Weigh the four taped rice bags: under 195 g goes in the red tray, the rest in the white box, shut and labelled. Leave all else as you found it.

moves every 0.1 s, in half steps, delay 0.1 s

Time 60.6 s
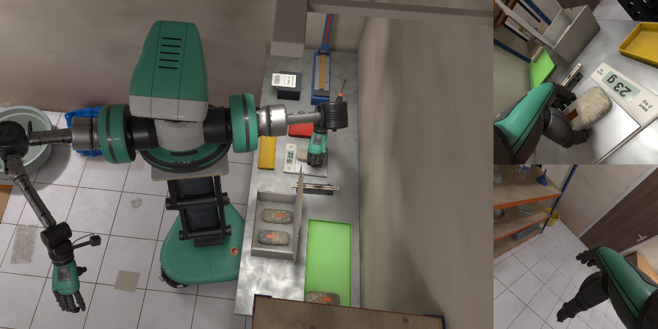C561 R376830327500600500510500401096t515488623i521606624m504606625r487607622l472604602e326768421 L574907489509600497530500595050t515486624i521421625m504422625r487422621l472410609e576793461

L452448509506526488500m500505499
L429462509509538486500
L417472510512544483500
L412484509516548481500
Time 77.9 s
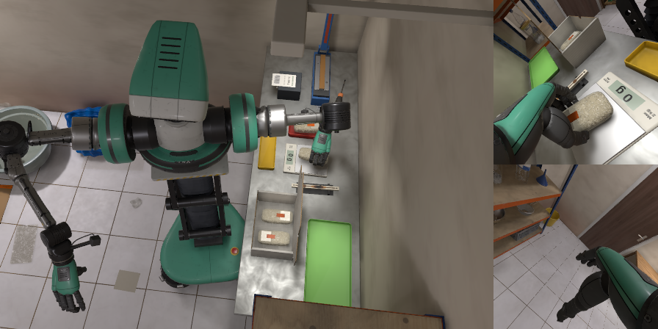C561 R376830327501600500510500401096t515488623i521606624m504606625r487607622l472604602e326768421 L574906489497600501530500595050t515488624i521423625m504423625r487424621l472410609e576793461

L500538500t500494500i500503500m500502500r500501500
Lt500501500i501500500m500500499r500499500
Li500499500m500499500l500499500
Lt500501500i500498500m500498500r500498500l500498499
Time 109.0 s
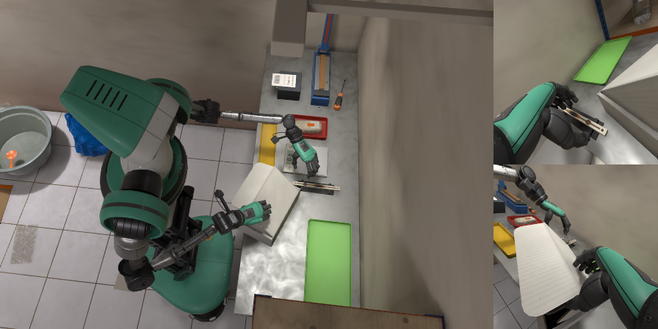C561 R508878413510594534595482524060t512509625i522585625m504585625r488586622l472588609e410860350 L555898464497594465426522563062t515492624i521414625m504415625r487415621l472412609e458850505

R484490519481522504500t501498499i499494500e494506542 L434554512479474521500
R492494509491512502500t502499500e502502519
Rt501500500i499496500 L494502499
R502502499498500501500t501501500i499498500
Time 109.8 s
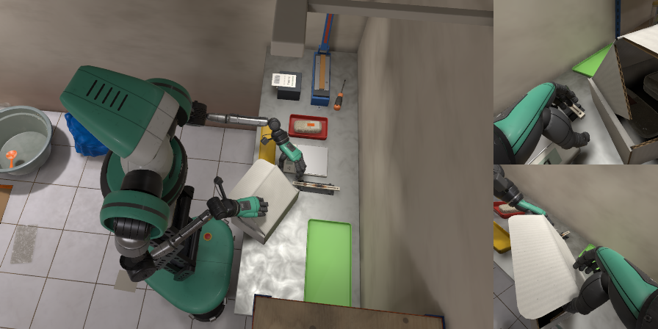C561 R506877415511596525598484516062t516506624i520582625m504585625r488586622l472588609e409861355 L539907463494589456416520551062t515492624i521414625m504415625r487415621l472412609e445854506

Rt499503501i501502500 L430514478500496500500
R500500497498498501500i501502500 L466508478498496501500
R507502490498494501500t499502500i501502500 L487504482498494501500
R514502479500490500500t498501500 L488504481498492501500
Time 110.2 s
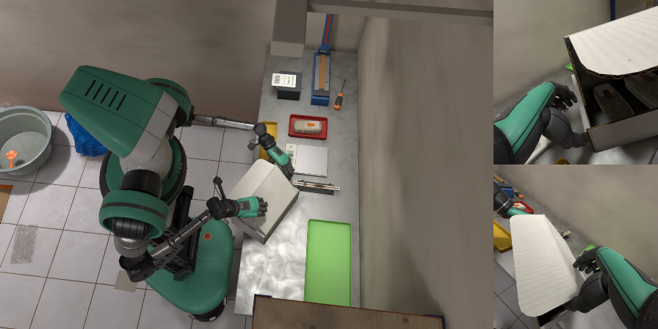C561 R506877414510596525597485518062t516508624i521584625m504585625r488586622l472588609e409861354 L533907460496589455414520548062t512491624i520414625m504415625r487415621l472412609e435855507

R520500470500486500500 L483504478498486501500t504501500
R523500460500482500500i500501500 L479504473498482501500
R525500456500480500500 L476504468500480503500t505501501i502501501
R528502454500478500500t500503500 L476504465500478503500
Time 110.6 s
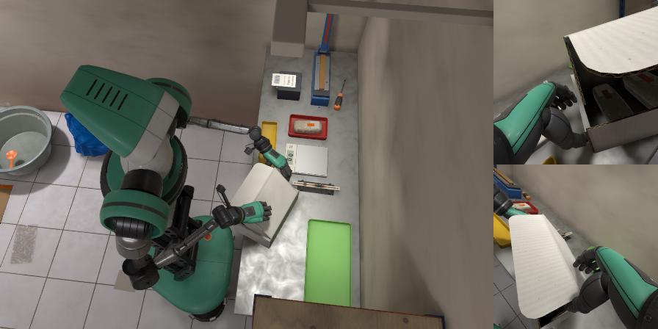C561 R510877407507596527594485530063t514507624i521585625m504585625r488586622l472588609e414859345 L530907456502589455409520536061t512491624i520414625m504415625r487415621l472412609e429856504

R531502454498476501500 L478504464498476501500t506501501
R533502455498476501500 L479504463498476501500
R536500455500476500500 L480504460498476501500t507502500i503502500
R537500457500476500500 L480504460498476501500
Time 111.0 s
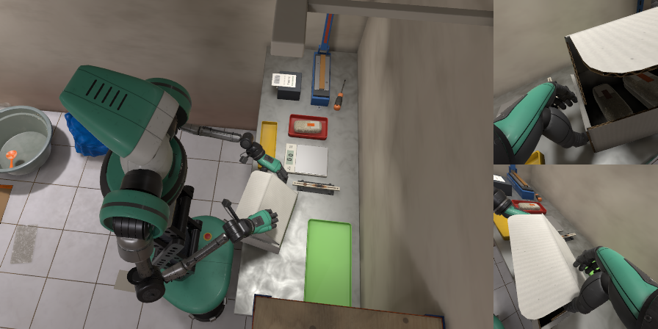C561 R517877398502596527588485546063t514507624i521585625m504585625r488586622l472588609e422856335 L527908451510589456404520520062t514491624i521414626m504415625r487415621l472412609e420858497

R537500459500476500500 L483504460497478502500e464506449
R533500465500480500500t501504501 L487502462497480502500t506502500e473504461
R529500473500482500500 L489502468498484501500e478502464
R526500481500486500500 L491502472498486501500i502501499e482502466
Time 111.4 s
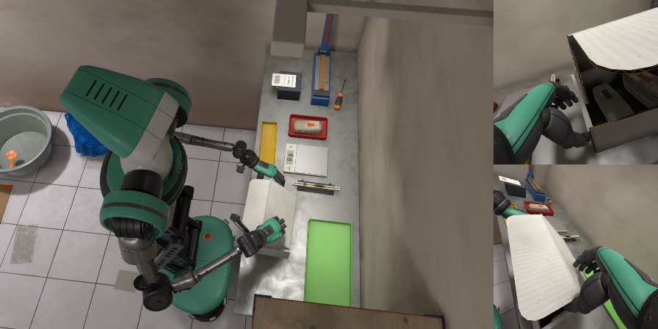C561 R522877392498596528581485557063t514508624i521585625m504585625r488586622l472588609e430852329 L525908446515589457402520508062t515492624i521415626m504415625r487415621l472412609e413859488

R520500487500490500500 L493502478500490503500t505501500e489500476
R514500492500494497500t501504500 L496500481500494503500e494500485
R508500497 Le497500492
Li502502501
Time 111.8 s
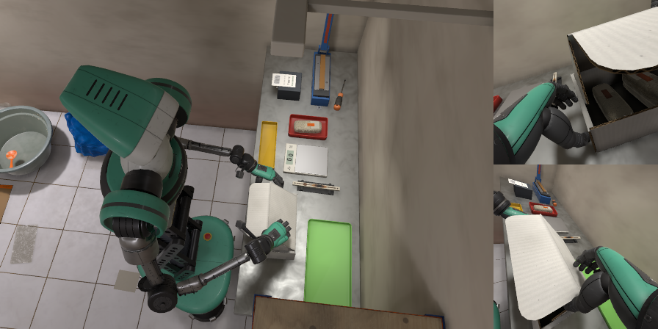C561 R525877389497596528577484561062t514508624i521585625m504585625r488586622l472588609e433851328 L524908444517589458402519502063t516492624i521414625m504415625r487415621l472412609e412859484

hold
hold
Rt502504500 L500486500t504500500e503498518
L503466508497498500500i501502500e504496532
L505436506495484494500e485494514
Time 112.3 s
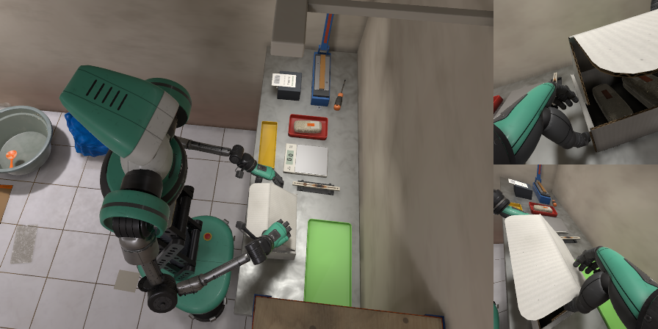C561 R525877389498596528577484561061t515509624i521585625m504585625r488586622l472588609e433851328 L524905444517589458402519501062t517492624i522416625m504415625r487415621l472412609e412858487

L504422499493470488500t502500500e467494480
L501440484493474488500t501500500i499499500e471496472
Rt501503501 L499474473e492500486
Rt501503501 L501510474t506500501e506502505
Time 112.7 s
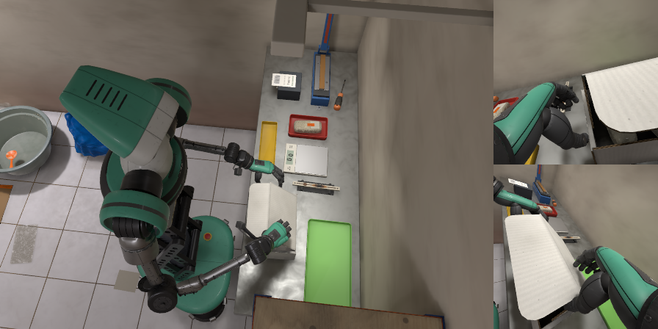C561 R525877389498596528577484561062t514508624i521585625m504585625r488586622l472588609e433851328 L525894443530586459404526487062t507492623i521416625m504415625r487415621l472412609e407858485

L501528482t510499501e511500514
R496498501 L500530487t513500501i500499500e510500513
R491496494498500501500t503504501 Lt514501501e506500508
R486494485t504504501 Lt515502501
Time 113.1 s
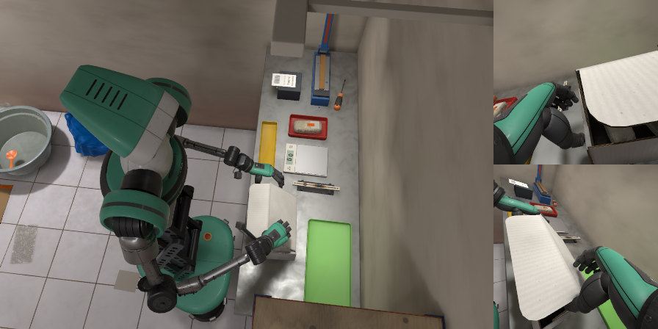C561 R524877388497596528577484562061t514509625i521585625m504585625r488586622l472588609e432850327 L525898442529586459404526487060t509490624i521415625m504415625r487415621l472412609e410857489

R487492477 Lt517503501
R488494471500502500500 Lt516503501
R489494468t503502500 Lt514502500
R487496470t502501499
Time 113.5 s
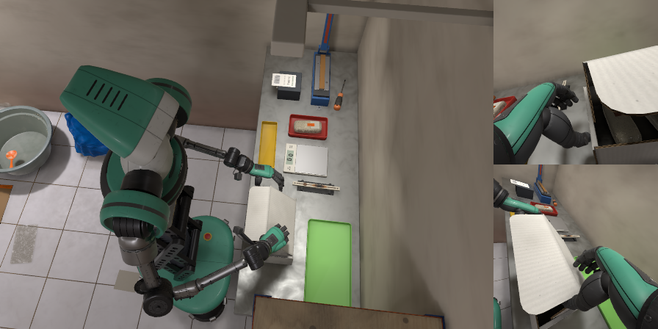C561 R522876382497596528577484562058t517512625i521585625m504585625r488586622l472588609e429849324 L525898441529586458404526487063t522493625i521415625m504415625r487415621l472412609e410857489

R488494474t500499499
R492498483t499497499 Lt505499500
R497498492t498496500i500499500 Lt499499500
Rt497496500 Lt497499500
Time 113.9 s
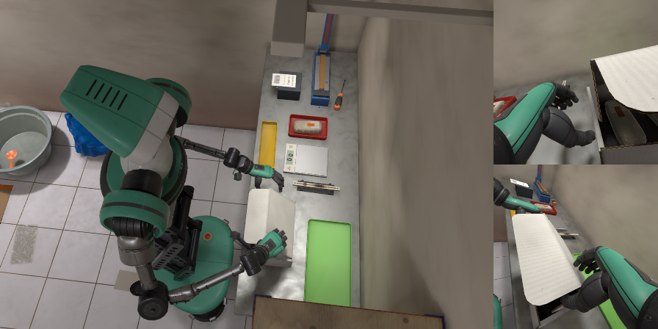C561 R520875379497596528577484561061t518510624i521587625m504585625r488586622l472588609e427848322 L525898441529586458404526486063t524493625i521415625m504415625r487415621l472412609e409858488

Rt497497500i500498500 Lt495499500
Rt497498500 Lt493499500
R505502496503490510500t497498500i500497500 L500504507508514504500t493500500
R513502490511472532500t497499500 L501512522520540510500t495500500
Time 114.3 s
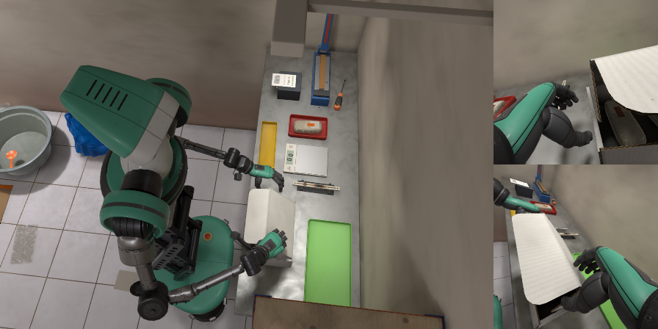C561 R520875379492595529575487564064t516507624i521587625m504585625r488586622l472588609e428848322 L525898441526588459403525493062t517492625i521415625m504415625r487415621l472412609e411857491

R518496491508462544500 L502518536528558514500
R520488497491466544500t499501500 L501520542529564515500
R515486504473478541500t501501500i500497500 L493516533522564513500
R508484504463490538500 L481512522513562510500
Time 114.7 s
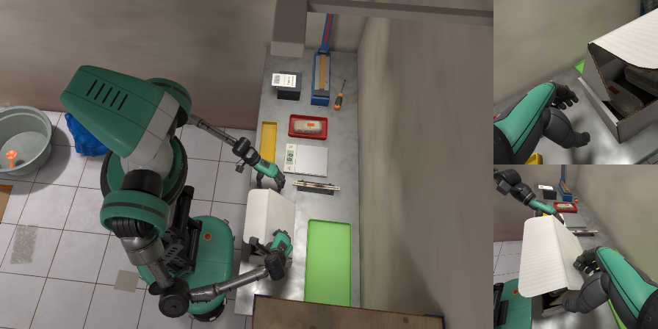C561 R523874378462590520562509578062t514507624i521585625m504585625r488586622l472588609e449842324 L524902447504595468407515533062t515492625i521415625m504415625r487415621l472412609e432847520

R500484507464506535500t501501500i500499500 L474510505503556508500
R494486509465524529500i500499500 L471508485495548504500
R488492511470540517500 L475508471494534502500
R483498510480552500500i500499500 L486508468496518501500
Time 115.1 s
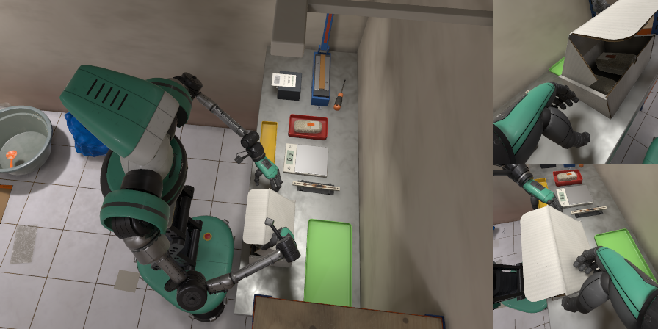C561 R522871380445584505566539563062t515508624i521585625m504585625r488586622l472588609e458839327 L519904446491595469422512561062t515492625i521415625m504415625r487415621l472412609e444838528

R482500509490546490500 L493506475
R488500504497526492500i500501500
hold
hold
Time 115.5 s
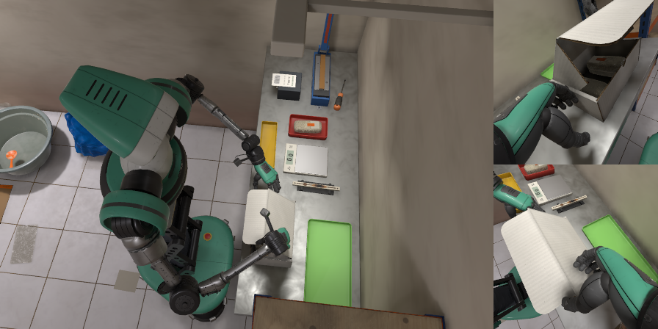C561 R520871381451586513580539546062t515508624i521585625m504585625r488586622l472588609e452841325 L518905443490594469423513563062t515492625i521415625m504415625r487415621l472412609e444839527

R500502500500500500500
hold
R499500498
R498500504502500499500 Li500498500
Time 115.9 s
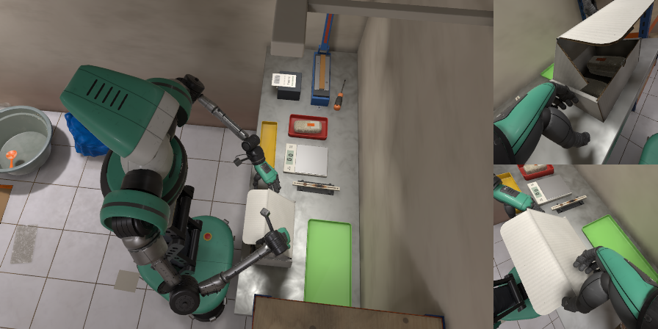C561 R520871381451586513580539546062t515508624i521585625m504585625r488586622l472588609e452841325 L518905443490594468423513563062t515492625i521416625m504415625r487415621l472412609e444839527

R489500531507506490500
R478500564513510480500 Li501498500
R477500585517512480500 Li501497500
R487498592520508483500
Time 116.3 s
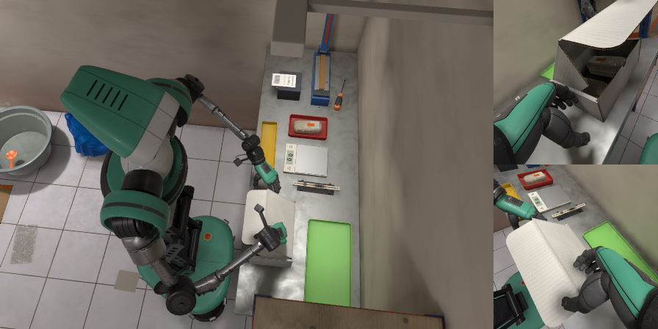C561 R517871391461589522586527544062t515508624i521585625m504585625r488586622l472588609e447845326 L518905443490594468423513563061t515492625i521416625m504415625r487415621l472412609e444839527

R497498595515504486500
R501500594510502487500 Li501497500
R503502583507502490500
R502502566505502494500 L503498500
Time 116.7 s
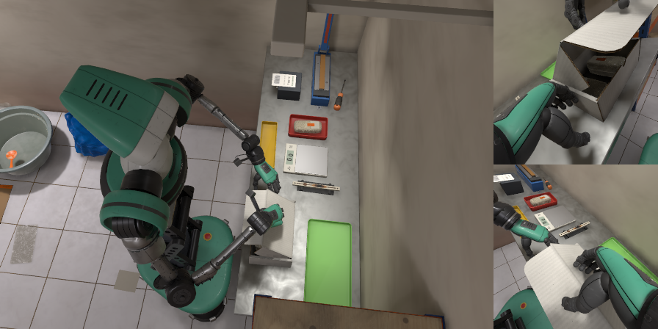C561 R517871410470590530589516543062t515508624i521585625m504585625r488586622l472588609e447849334 L518905443490594468423513563062t515492625i521415625m504415625r487415621l472412609e444839527

R500500540502502496500 L515486514501502502500
R499500516 L534472525504504502500
L568452526506510495500i500499500
L596440515506516485500i500502500
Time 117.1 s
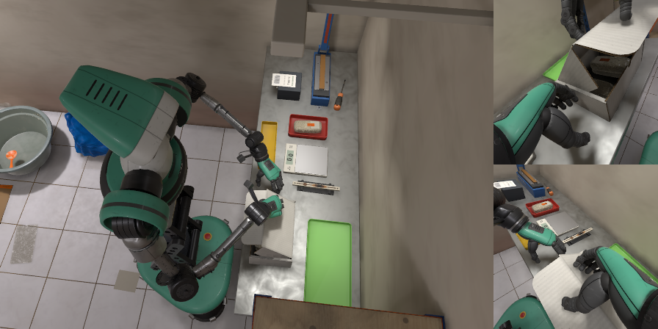C561 R517871415472591531590513542062t515508624i521585625m504586625r488586622l472588609e448850336 L527898447490595471427512567063t515492625i521413625m504415625r487415621l472412609e449837527

L616446487510528477500
L617470459514538472500
L605516423521550471500
L583552407528554474500
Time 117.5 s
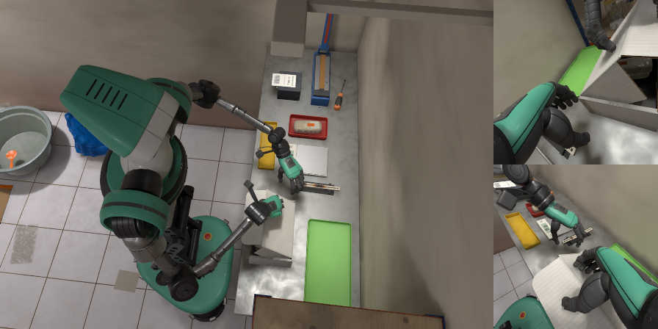C561 R518871415472591531590513542062t515508624i521585625m504585625r488586622l472588609e448850336 L549897438500599483451515586062t515492625i521415625m504415625r487415621l472412609e467840514

R497506500506504491500 L537554429522540483500
R494510499509510478500 L501532472
R486516495515520461500 L481516502
R482518496520524450500 L480508507
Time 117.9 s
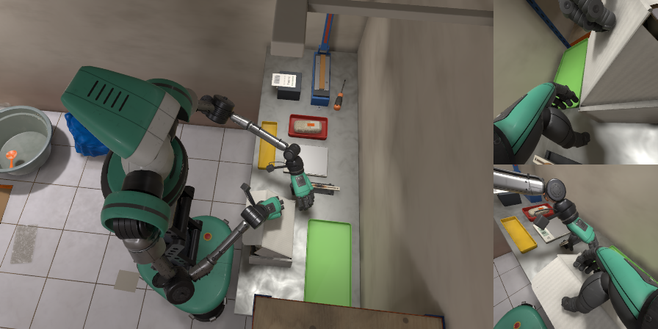C561 R518873414486592538593499536062t515508624i521585625m504585625r488586622l472588609e439852334 L551903432503599490463510592062t515492625i521415625m504415625r487415621l472412609e474841504

R487524492520522450500 L488504504
R500526490516518458500
R516530491509510476500
R527528492502504493500
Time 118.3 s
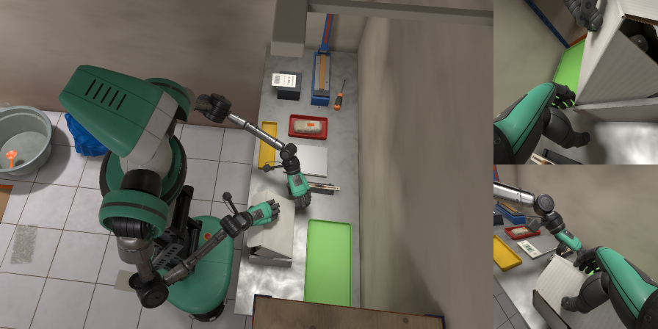C561 R519878413517586548592469523062t516508624i521585625m504585625r488586622l472588609e421855333 L550903432504599490463511592062t515492625i521415625m504415625r487415621l472412609e473842504

R533524497496496508500
R533518500493492518500
R523510500494494515500t498501500
Rt497502500
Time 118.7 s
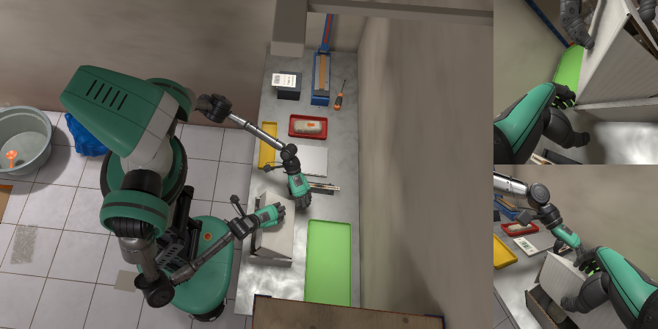C561 R523881413507589545594479527063t517507624i521585625m504585625r488586622l472588609e430854333 L550903432504599490463511592062t515492625i521415625m504415625r487415621l472412609e473842504

hold
hold
hold
R494512502497498490500t496503500
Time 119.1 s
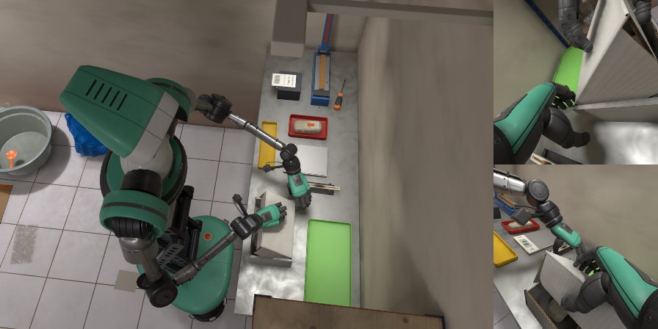C561 R523881413508589545594478527063t516507624i521585625m504585625r488586622l472588609e430854333 L550903432504599490463511592062t515492625i521415625m504415625r487415621l472412609e473842504

R487522502496498481500
R481528504493496478500
R479528506491496479500
R478528507490494483500
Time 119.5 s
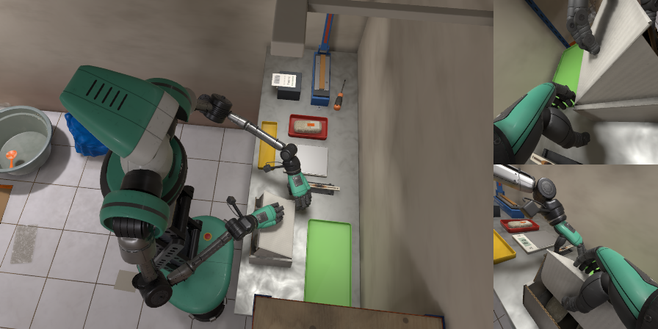C561 R521885413519589542590467530063t515508625i521586625m504586625r488586622l472588609e424855333 L550903432504599490463511592062t515492625i521415625m504415625r487415621l472412609e473842504

R476528511487492490500
R478524511483490498500
R481518512478490504500i501497501
R478514504470488517500m501495500
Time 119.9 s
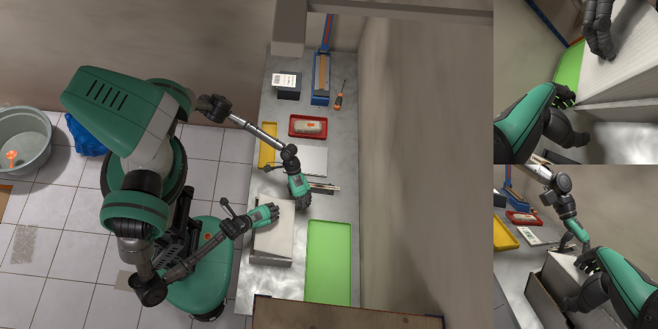C561 R518889414521592533587467538065t514508624i521587625m503589625r488586622l472588609e422855334 L550903432504599490463511592062t515492625i521415625m504415625r487415621l472412609e473842504

R473514498462486529500t499503500
R479520496459488529500i500496500m501494500
R488526501463492521500t501501500m500494500
R492532503472498509500t502499500i500500499
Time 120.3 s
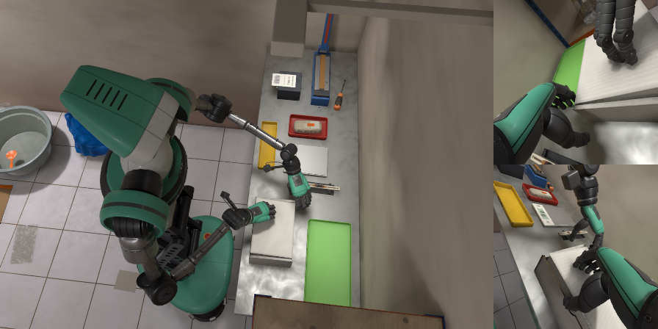C561 R513894413503600506587494550059t513510624i521583626m504585625r488586622l472588609e431855336 L550903432504599490463511592062t515492625i521415625m504415625r487415621l472412609e473842504

R495530504480500500500t502498500i500502500
R496520501489500498500i500502500m500497499
Rm500498500
Rm500499500
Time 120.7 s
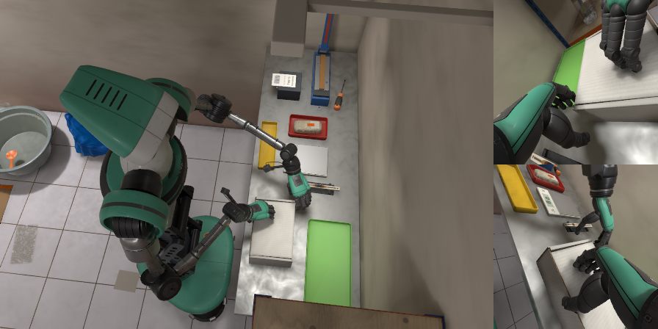C561 R512896413505600500587495550060t515509624i521586625m504582625r488586622l472588609e432856338 L550903432504599490463511592062t515492625i521415625m504415625r487415621l472412609e473842504

hold
Rm500501500
R499508498 L505484504
R499500498m500502501 L511458512
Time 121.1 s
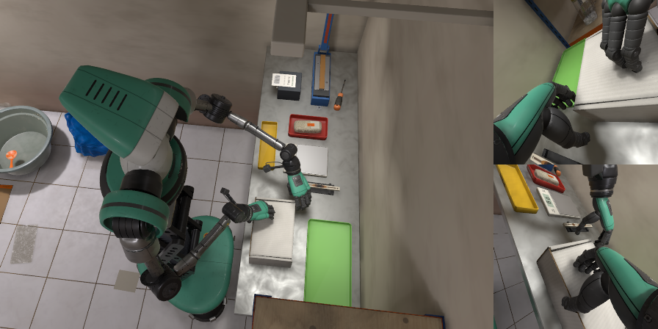C561 R512896413505600501587495550061t515508624i521586625m504583625r488586622l472588609e432856338 L550902432504599490463511592062t515492625i521415625m504415625r487415621l472412609e473841505

R500488500m500502501 L519436521504500499500t500495500i500506500m500506500r500506500l500505500
R503474500m500502501 L520432530509502498500t500489500i500511500m500511500r500511500l500511500
R503464500 L519444541524502495500t500489500i500512500m500512500r500512500l500511500
R500462500m500501500 L515462554541504491500t500489500i500512500m500512500r500512500l500510500
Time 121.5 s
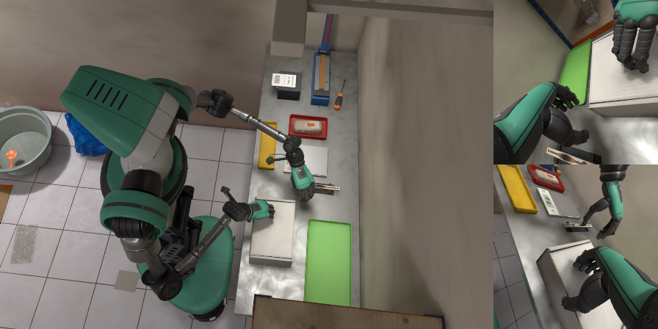C561 R513892413504600500587497550062t515508624i521585626m504585626r488586622l472588609e433856338 L554890438506600497464505593043t515483625i521425625m504425625r487425621l472422609e476837509

R500466500t500505500i500495500m500494500r500495500l500494500 L513480563556502488500t500490500i500505500m500505500r500505500l500505500
R502472499t500511500i500489500m500488500r500489500l500489500 L509492568561502484500t500497500i500505500m500505500r500505500l500504500
R504480495t500511500i500488500m500488500r500488500l500489500 L506500571561502481500t500496500m500503500l500504500
R503486488497498500500t500511500i500488500r500488500l500490500 L503508573561502478500t500497499i499503500m500502500
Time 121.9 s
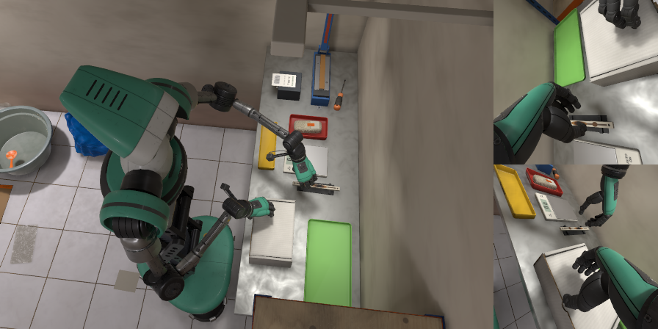C561 R513887413504600500587497550043t515517625i521576626m504575626r488576622l473578609e435855338 L556888453516592536464472589028t515475625i521432626m504432625r487432621l472429610e479831512

R504488479496498501500t500508500i500494500m500494500r500495500l500495500 L500510576562502476500t500498500m500501500
R508490474494498502500t500503500i500496500r500496500l500496500 L495514576559502473500t500499500i500501500
R510492467492498503500i500498500m500498500 L493516583560504470500
R513494460492498503500t500506499i500496499m500497499 L491518587559506468500
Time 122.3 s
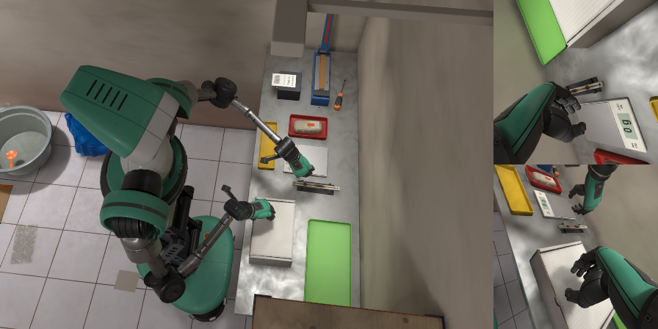C561 R514885408503600496586500551030t515524625i521568626m504569626r488569622l473571609e436854335 L556889470531566569458445572024t515473625i521434625m504433625r487433621l472431610e477830515

R514494452490496503500t500502500i500500499m500499500 L488518594556508465500
R514494449490496503500i500501500 L485518599553512465500
R517494447488494504500m500501500 L481516607552516463500
R517496447489494506500 L479514614551522464500
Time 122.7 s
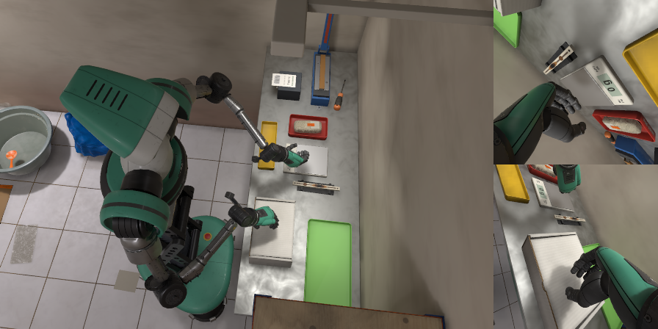C561 R517884398501599489584505554027t515526625i521568625m504568626r488569622l473571609e438851330 L554891490548527583448433552024t515473625i521434625m504433625r487433621l472431610e470829523

R519498446489494506500 L475510622549528465500
R519498446489494506500 L471508627547532469500
R522498446489492506500 L467504633543536475500
R523498447491490504500 L463500636541540481500e449440556
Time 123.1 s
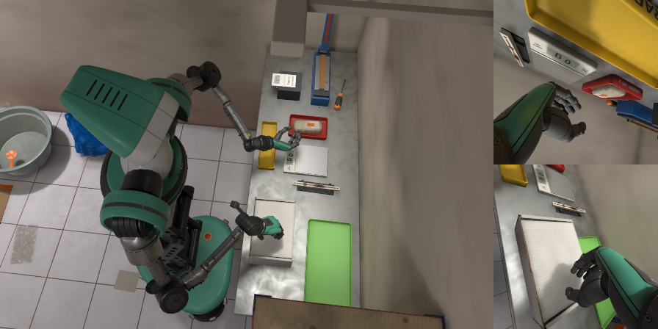C561 R522883386498598481581513558028t515526625i521568625m504569625r488569622l473571609e441847326 L548891518569486571443429541024t515473625i521434625m504433625r487433621l472431610e459823534

R527498449492488506500 L459496639538542491500
R529498453492484506500 L458494640536542498500
R533498457493482508500 L452496639533542507500
R533498465495482506500 L448498637532540516500
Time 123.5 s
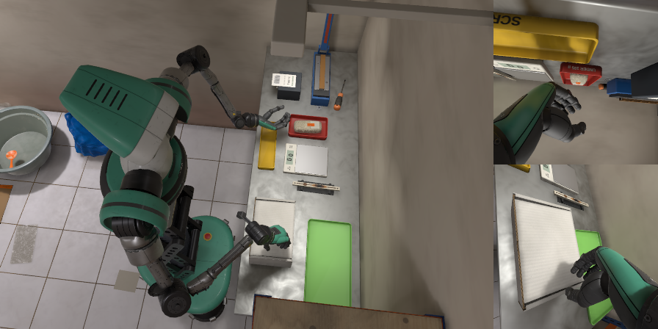C561 R527883377496597476574519564028t515526625i521568625m504569625r488569622l473571609e445843323 L540890541584473546453421539024t515473625i521434625m504433625r487433621l472431610e449810543

R533498470498482507500 L446500634533536523500
R531500474499480506500 L446504631532532529500
R531500479499480506500 L441508627531528534500
R531500481500482503500 L441510625531524537500
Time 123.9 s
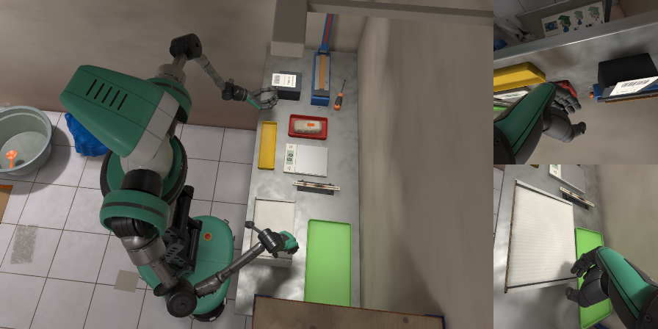C561 R534883372495596474563523574028t515526625i521568625m504569625r488569622l473571609e451840323 L528892570597486518482405526024t515473625i521434625m504433625r487433621l472431610e444800546

R528498484500482503500 L442512619531518541500
R525498486502484503500 L446514614531514541500
R520498490502488503500 L452514596529508538500
R514500492501490502500 L464514575523504530500
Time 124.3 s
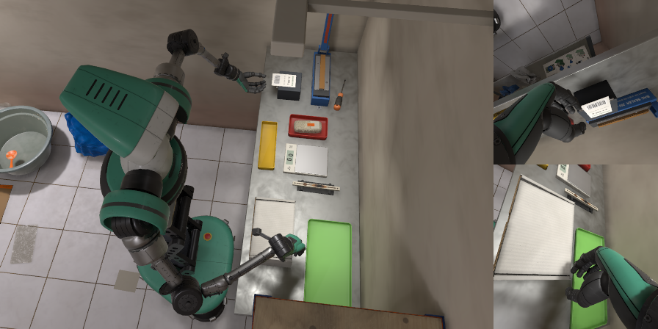C561 R539883369496597474555524580028t515526625i521568625m504569625r488569622l473571609e455838324 L517896591599511508510401507024t515473625i521434625m504433625r487433621l472431610e442797547

R509500496 L479508546514502519500
L490504520507500510500
L500502503502500503500
R499500498 L500500497
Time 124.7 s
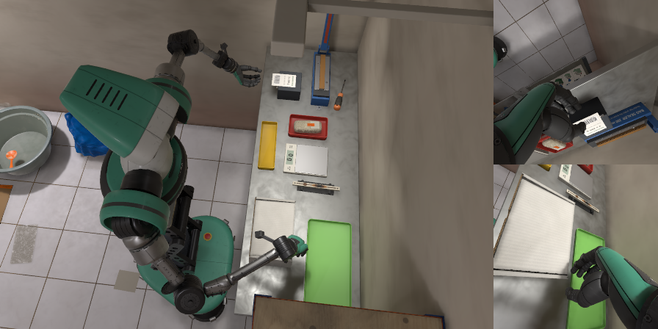C561 R540883369497597474553524581028t515526625i521568625m504569625r488569622l473571609e456838324 L515897595598517509517401502024t515473625i521434625m504433625r487433621l472431610e442797547

hold
L503502498
L522518493
L546532488501502502500
